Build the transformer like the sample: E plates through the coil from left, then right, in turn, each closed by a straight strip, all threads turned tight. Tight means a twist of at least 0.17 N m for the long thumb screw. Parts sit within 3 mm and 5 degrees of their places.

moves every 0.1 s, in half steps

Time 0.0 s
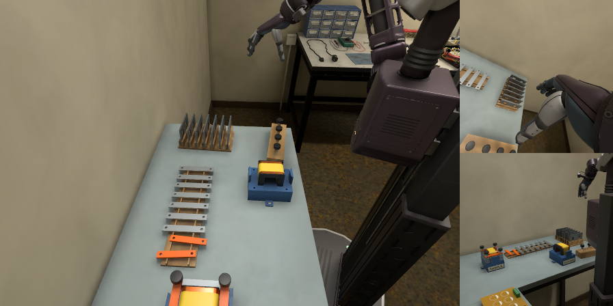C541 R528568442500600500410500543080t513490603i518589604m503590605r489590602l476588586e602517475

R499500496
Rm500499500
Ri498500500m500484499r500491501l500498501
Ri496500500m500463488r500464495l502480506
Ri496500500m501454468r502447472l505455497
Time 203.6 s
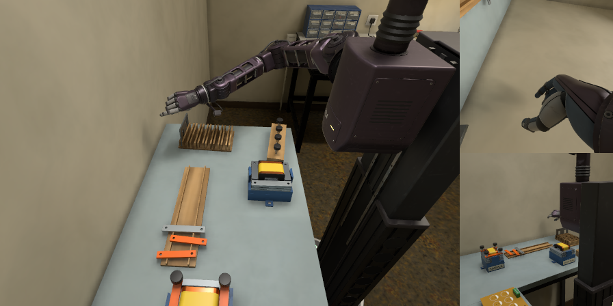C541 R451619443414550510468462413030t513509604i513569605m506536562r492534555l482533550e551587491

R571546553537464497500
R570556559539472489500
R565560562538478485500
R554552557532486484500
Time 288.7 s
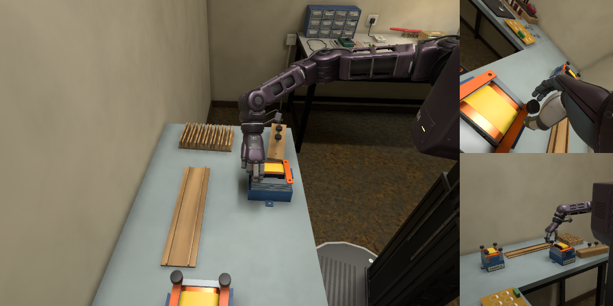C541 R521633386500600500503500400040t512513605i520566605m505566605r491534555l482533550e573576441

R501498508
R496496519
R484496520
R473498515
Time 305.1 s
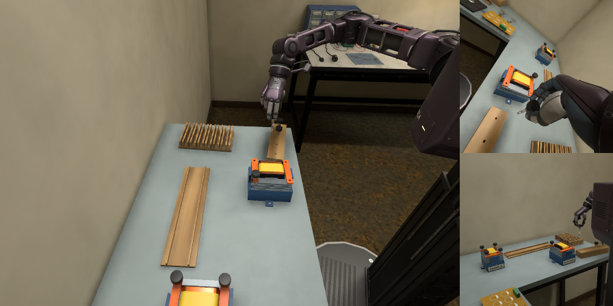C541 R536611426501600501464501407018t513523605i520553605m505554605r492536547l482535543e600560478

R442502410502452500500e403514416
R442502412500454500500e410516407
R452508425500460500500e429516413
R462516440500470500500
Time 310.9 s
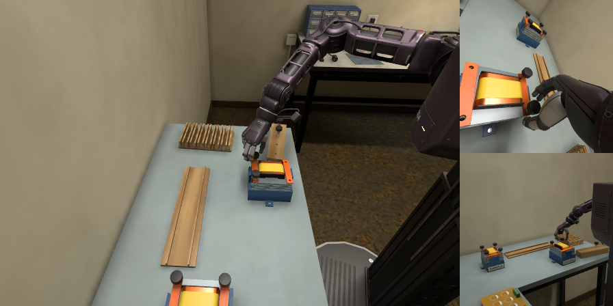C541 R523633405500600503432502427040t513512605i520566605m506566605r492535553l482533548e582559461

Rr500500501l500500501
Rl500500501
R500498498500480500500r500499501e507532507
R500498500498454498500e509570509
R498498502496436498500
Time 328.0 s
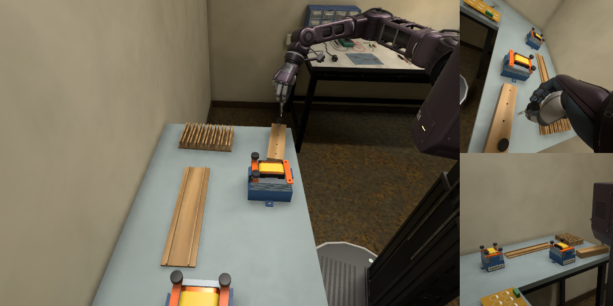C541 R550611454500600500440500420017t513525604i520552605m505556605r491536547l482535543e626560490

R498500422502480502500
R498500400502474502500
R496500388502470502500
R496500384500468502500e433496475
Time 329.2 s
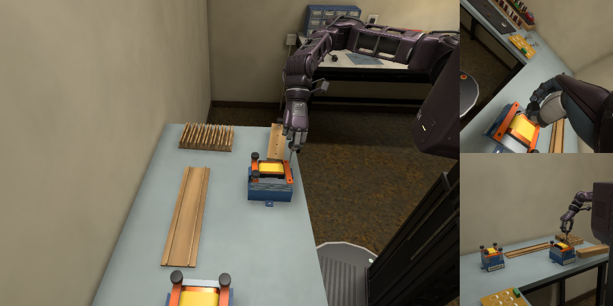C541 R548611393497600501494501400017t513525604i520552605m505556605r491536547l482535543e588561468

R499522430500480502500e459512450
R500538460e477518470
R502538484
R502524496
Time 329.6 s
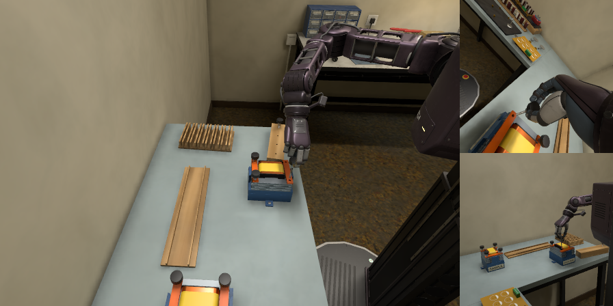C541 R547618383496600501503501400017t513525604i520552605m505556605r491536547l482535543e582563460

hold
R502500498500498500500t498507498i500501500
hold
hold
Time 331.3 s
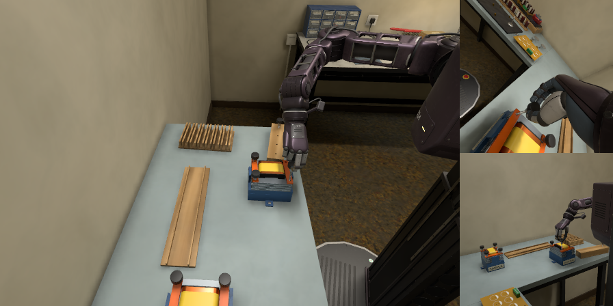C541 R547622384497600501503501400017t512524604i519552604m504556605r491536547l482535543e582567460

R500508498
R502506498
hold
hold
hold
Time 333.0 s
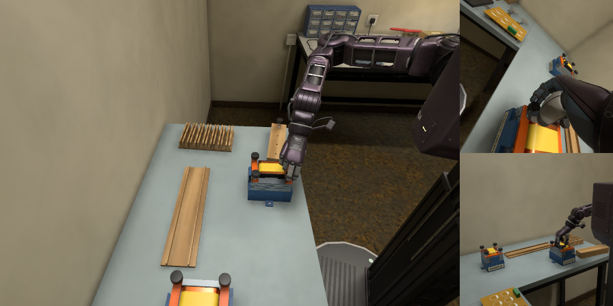C541 R548632383498600503459502409017t511524604i519551604m504556604r491536547l482535543e584571462

R496500496498590500500t500507499m500496499
R496500496498556502500t502501500i500501500m500499500
Rt501498500i500502500m500501500
Rt501496500i500504500m500503500
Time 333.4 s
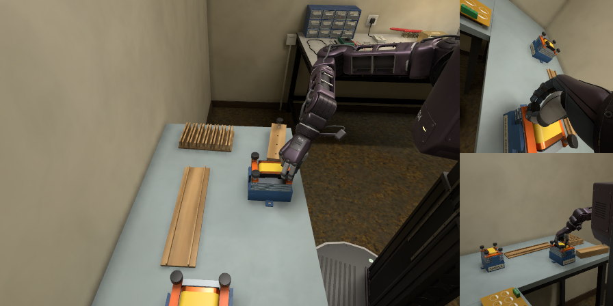C541 R547632383498600503431501427020t512522604i519553604m505557605r491536547l482535543e586580462

Rt501492500i500509501m500508500r500499501l500500501
R500500498t500490500i500510501m500508500r500498503
Rt500493500i501508501r500499505l500498504
Rr500499503l501497504
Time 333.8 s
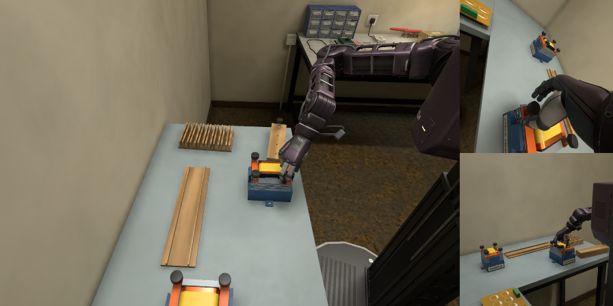C541 R547633383498600503431501427039t513513604i520564605m505565605r492534551l482534546e586580462

Ri500502500r500500502l501499504
Ri500501500m501500501r500500502l501500503
Ri500501500
Rr500500502
Rr500500502l500500501
hold
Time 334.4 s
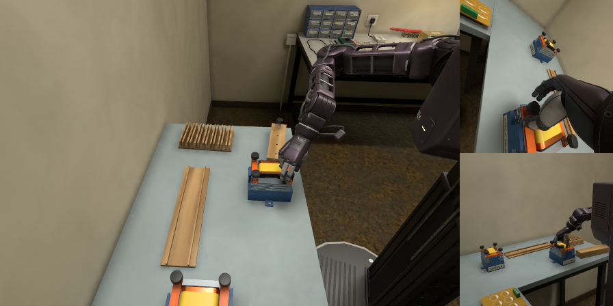C541 R547632383498600503431501427040t513513604i520565605m506565606r492534554l482533549e586580462

R500500500500488498500
R500502500498458496500r500500501
R496504504495430494500e488446503
R494502505496416496500
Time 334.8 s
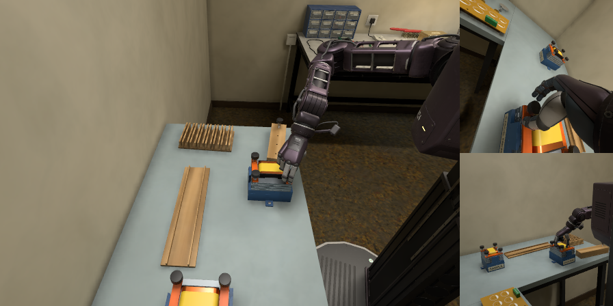C541 R547633384500600502452502412040t513512604i520565605m506565606r492534555l482533550e585575462

R494498501498414500500
R500498496498418500500
R501498494498444500500
hold
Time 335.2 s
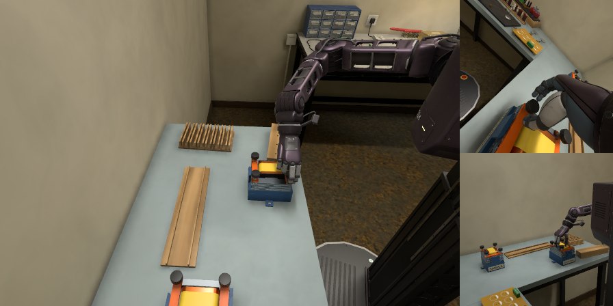C541 R546633384500600500500500400040t513512604i520565605m506565606r492534556l482533550e582575458

hold
hold
hold
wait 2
R503498510
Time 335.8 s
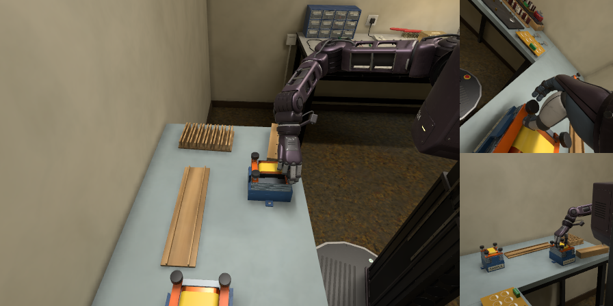C541 R546633384500600500503500400040t513512604i520565605m506565606r492534556l482533550e582575458

R500496520
R488496521
R473498515
R469500515
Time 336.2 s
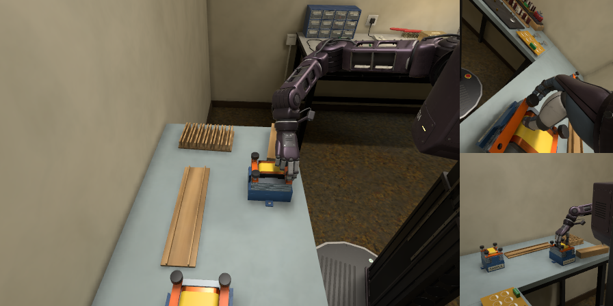C541 R544632387500600500503500400043t513512604i521570606m506566606r492534556l482533550e583575459

R476502521i499495500
R491502527i499493500
R509500531i499491499
R527500527i500489499e519494526
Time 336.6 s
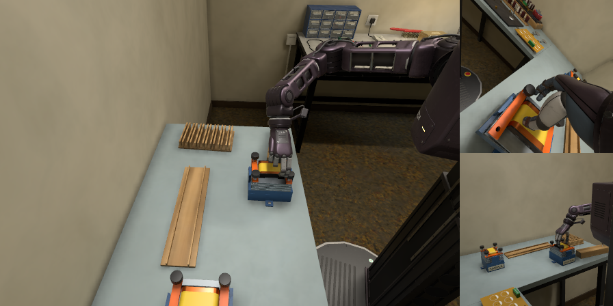C541 R541632391500600500502500400043t513512604i518571605m506566606r492534556l482533550e584576461

R542500520i501489499e519492526
R553500505i503490499e516492522
R549500491i502498500e512496515
R540504478i501503501m501504500e502496504
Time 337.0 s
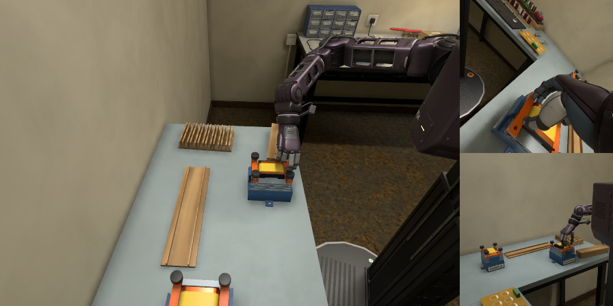C541 R548632394499600500501500400034t513512604i519560604m504559604r492534556l482533550e588574466

R525504469i501505501m501508501e493498493
R508504465i501505501m501510502
R492504465m501512502
R475502472m500512502
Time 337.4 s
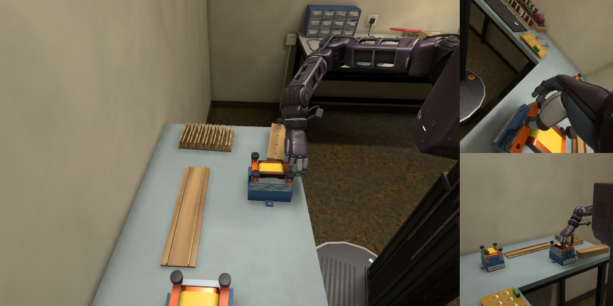C541 R551632389500600500503500400039t513513604i520565605m506563604r492534556l482533550e586574464

R462500480m499510502
R457500492
R462500504m499497500
R469500515500500500500m500494499
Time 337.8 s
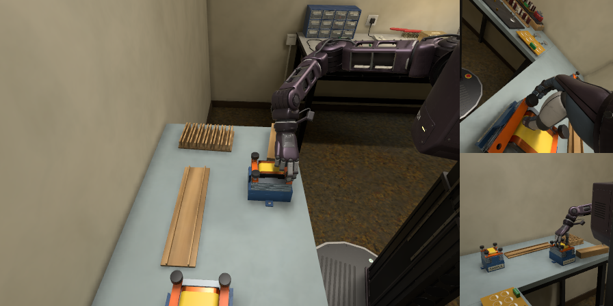C541 R544633387500600500503500400045t513513604i521569606m505572606r492534556l482533550e583575459

R480500522
R493502527i498493499
R509502529i498491499m500499500
R527500527i499489499m500499500
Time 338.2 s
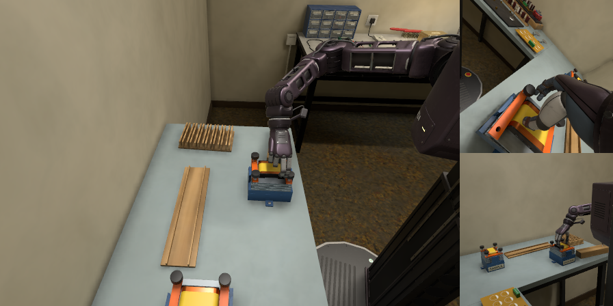C541 R541633391500600500502500400044t513512604i518571605m505567605r492534556l482533550e584576461

R542500520i501490499
R553500507i504490500
R551500491e512494515
R542502476i502503501e500494502
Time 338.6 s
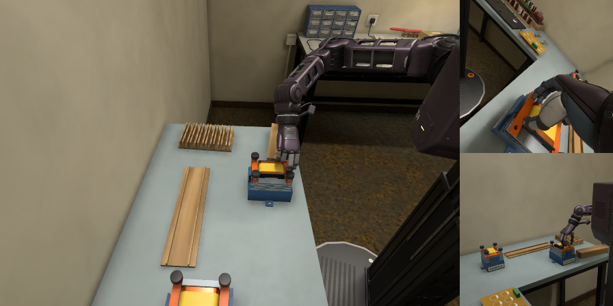C541 R548632394500600499502499400034t513512604i519560605m504559604r492534556l482533550e588575466

R527504467i501505501m502507502e493494495
R508504465i500505500m501510502
R493504469m501512503
R475502474m500511502
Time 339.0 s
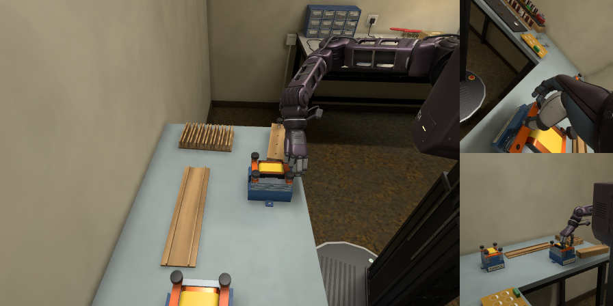C541 R551633390500600500503500400038t513513604i520565605m506562604r492534556l482533550e586574464

R462502482m499509502
R457502492
R462500504m499498500
R471498513m499495499
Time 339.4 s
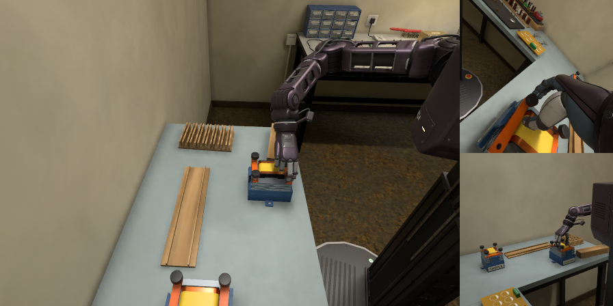C541 R544633387501600500503500400045t513513604i521569605m506571606r492534556l482533550e583576459

R480500522i499496500m500495499
R495500527i499493500
R509500529i499491500
R527502525i500490500m500499500
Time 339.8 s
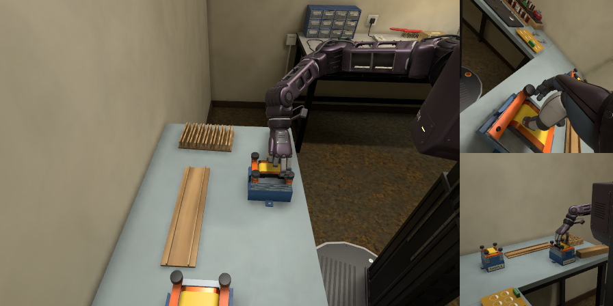C541 R541633391500600500502500400044t513512604i519572605m506566605r492534556l482533550e584576461

R542502520i501489500
R553502507i503493500e519492524
R551500491i503500500
R542502476i501503500
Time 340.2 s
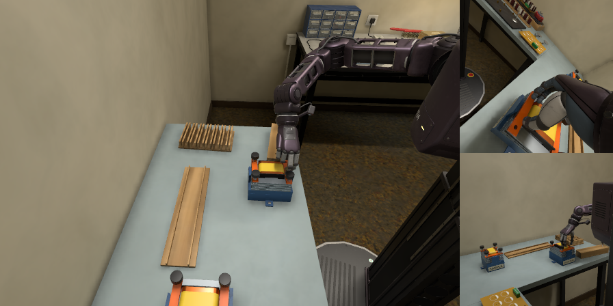C541 R548632394500600500502500400035t513513604i519560605m504559604r492534556l482533550e588575466

R529504469i501505500m502508502
R508504465m501510502
R492504467m501512502
R475504472i500501500m500512502
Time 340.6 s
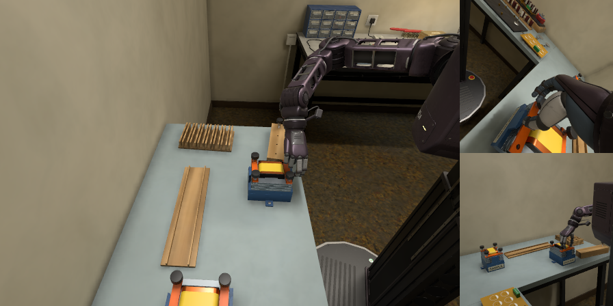C541 R551633389501600500503500400038t513513604i520565605m507562604r492534556l482533550e586575463

R462502482m499510502
R457502492
R462500504m499498500
R471498515m499495499
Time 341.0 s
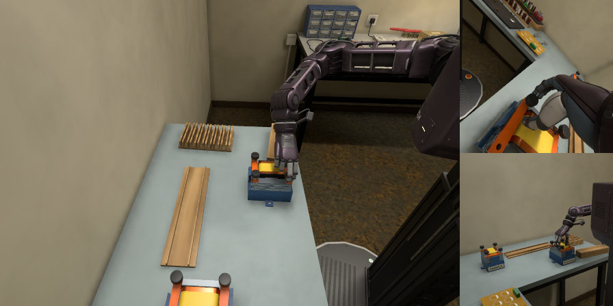C541 R544633387501600500503500400045t513513604i521568605m506572606r492534556l482533550e583576459

R480498522i499496500m500495499
R495500527i499494500
R509500529i499491500m500498500e514490523
R529500525i500490499e519490528
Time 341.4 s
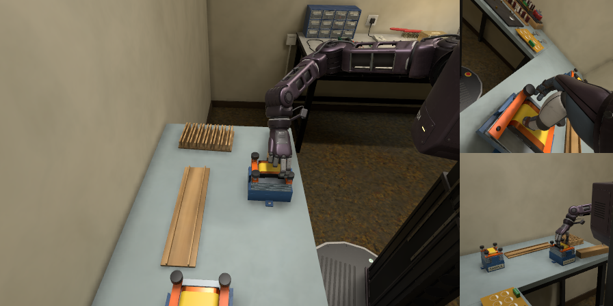C541 R541633392500600500502500400044t513512604i518571605m506566605r492534556l482533550e584576460

R542500518i501489499
R555502504i502492499
R550500493i502499500
R535502488i501503501
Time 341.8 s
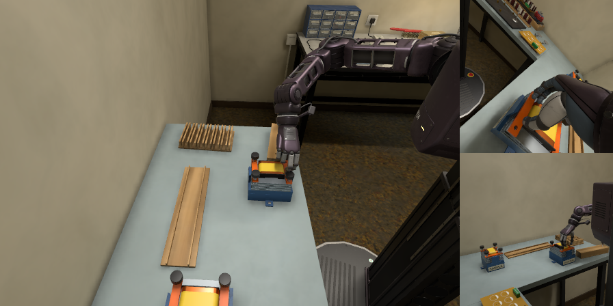C541 R548633394500600500502500400035t513513604i519560604m504559604r492534556l482533550e588575466

Ri501505501m501508502
Rm502509502
Rm502510502
Rm502511502
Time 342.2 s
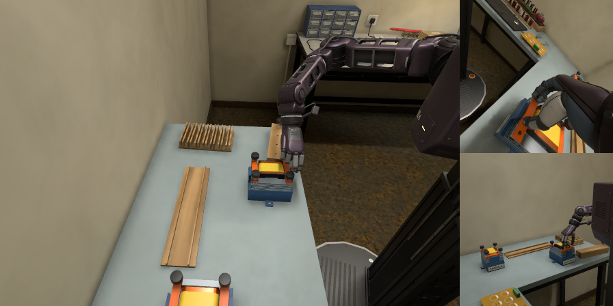C541 R550632394500600499502499400037t513513604i520565605m505560604r492534556l482533550e588575466

Rm501512502
R506504485m500513502
R513504474m500513502
R508504465m500514503
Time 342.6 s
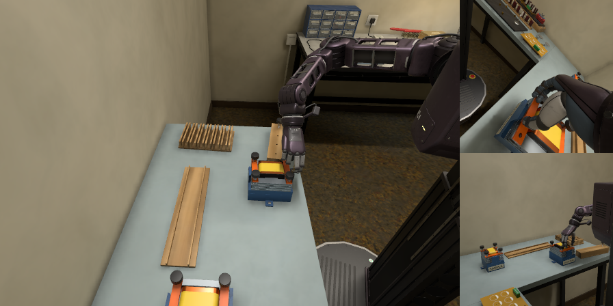C541 R551633393500600500502500400038t513513604i520565605m506561604r492534556l482533550e588575466

R496502462m500515503
R479502470m499509501
R470500481m499499500
R476500482m499492499
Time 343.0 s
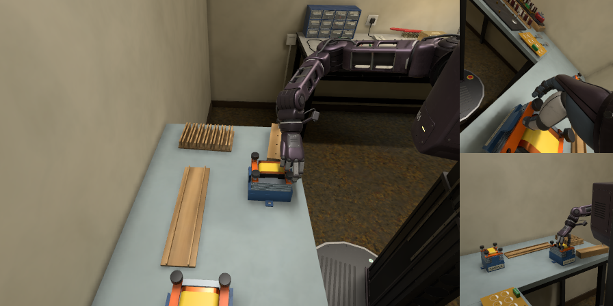C541 R548633387500600500503500400045t513513604i520565605m506575607r492534556l482533550e584576461

R490498477m500491499
R500498478m500494499
hold
R501500494
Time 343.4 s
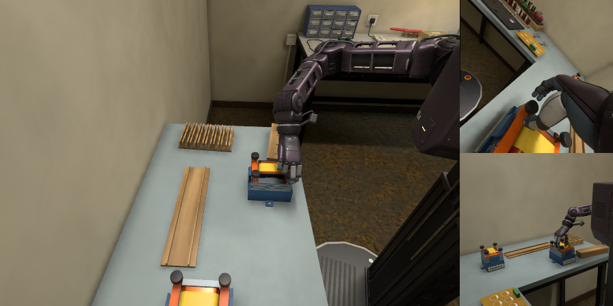C541 R546633384501600500503500400041t513512604i520565605m505566605r492534556l482533550e582576458

hold
hold
hold
R502486498t500501500i500499500m500499500
R502472498t500507499i500496499m500496499r500500499l500500499e498478504
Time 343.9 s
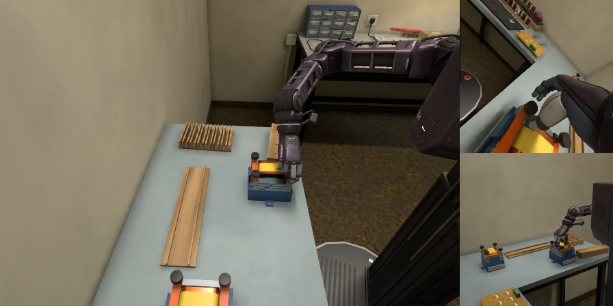C541 R546632384500600500503500400040t513513604i520565605m505566605r492534556l482533550e582576458

R502466498t500504500i500498500m500498500r500500499l501500500e496476502
R502472498t500499500i500501500m500501500r500499500l500500501e496480500
R502484498m500501500r500500501l500500501
R500492498t500498500m500501500
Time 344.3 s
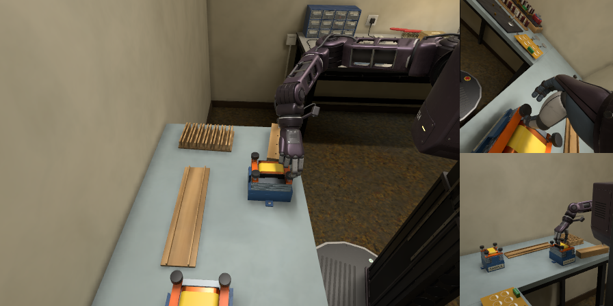C541 R546627384500600500503500400038t513514604i520565605m505564605r492534556l482533550e582572459

hold
hold
hold
R505492526500506500500
R506486558500514500500
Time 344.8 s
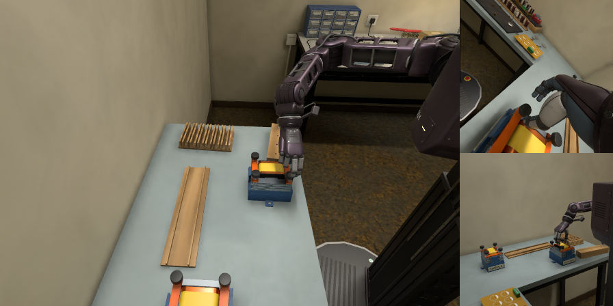C541 R546626385500600500502500400038t513514604i520565605m505565605r492534556l482533551e583571460

R509480590500522500500
R511480603500526500500
R510482612500528500500e574480571
R510488612502528500500
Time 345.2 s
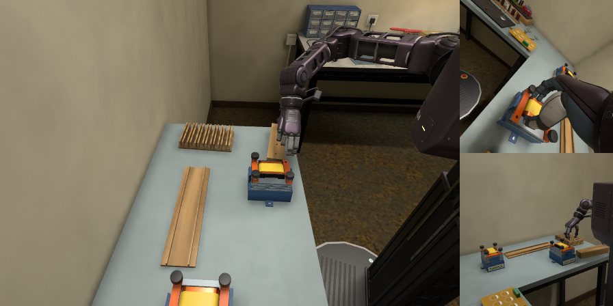C541 R548623402500600499487500401038t513514604i520565605m505565605r492534556l482533551e595569474

R509492610502530500500
R509496610502530500500
R510498612500530500500
R510500614500530500500e576494536
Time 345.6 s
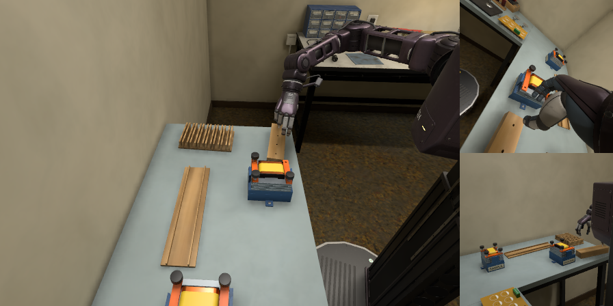C541 R550622427500600500465500406038t513514604i520565605m505565605r492534556l482533551e611567484

R510502612500530500500e569494529
R509506610502528500500e565496523
R509512610502526500500e558504518
R509518608502522500500e548502513
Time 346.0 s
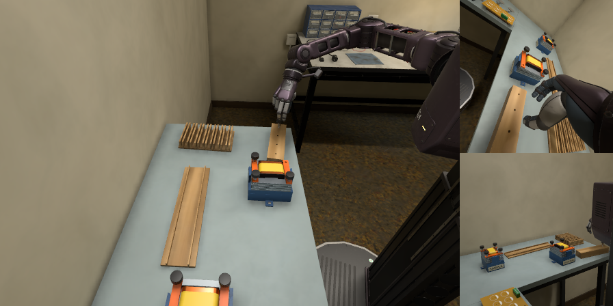C541 R551623450500600500448500415038t513514604i520565605m505565605r492534556l482533551e624567489

R509528602500520500500
R507538590500516500500
R506550558502510500500
R503552530
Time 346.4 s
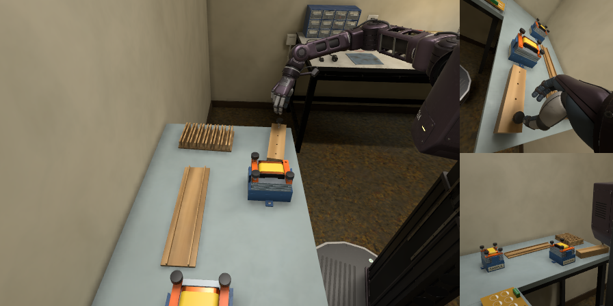C541 R553630468500600499438499421038t513514604i520565605m505565605r492534556l482533551e629569490

R501536506
hold
hold
R502500498
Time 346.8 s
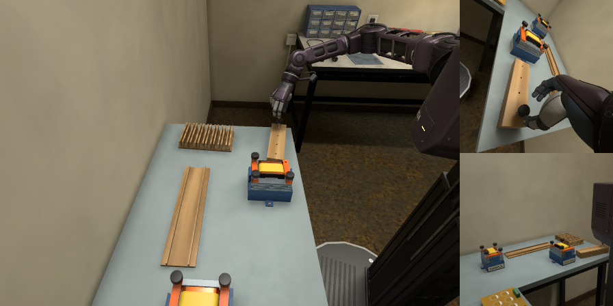C541 R553635469500600500438500421038t513514604i520565605m505565605r492534556l482533551e628571490

hold
hold
hold
R502516496500502500500
R502532496
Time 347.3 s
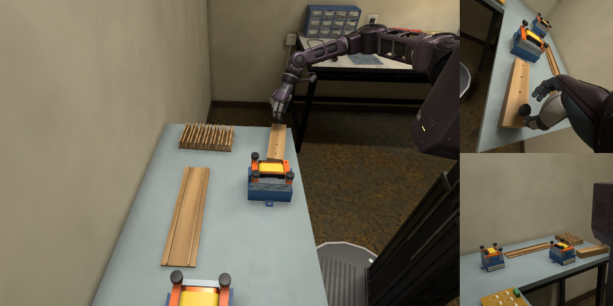C541 R553637469500600500438500422038t513514604i520565605m505565605r492534556l482533551e628572490

R502542496
R500536498
R500522496
R502508498500500498500
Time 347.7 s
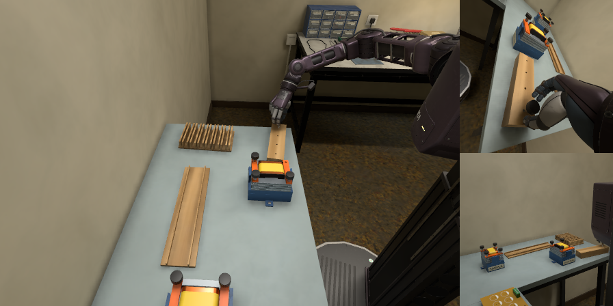C541 R553643469500600500438500422038t513514604i520565605m505565605r492534556l482533551e627575489

hold
Rt500505500i500495500m500495500
hold
R500500498t500505500i500495500m500495500
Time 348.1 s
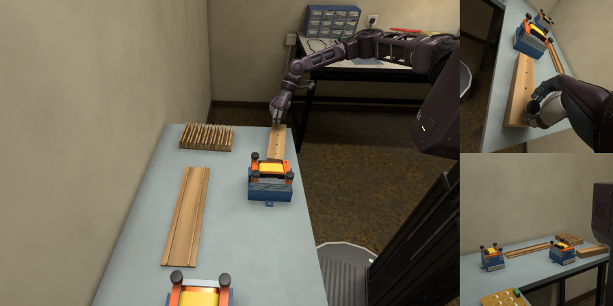C541 R553643469501600500438500422030t513518604i520560605m505560605r492534556l482533551e627575489

Rt500504500i500496500m500495500
Rt500503500i500496500m500495500
Rt500503500i500496500m500495500
Rt500504500i500496500m500495500
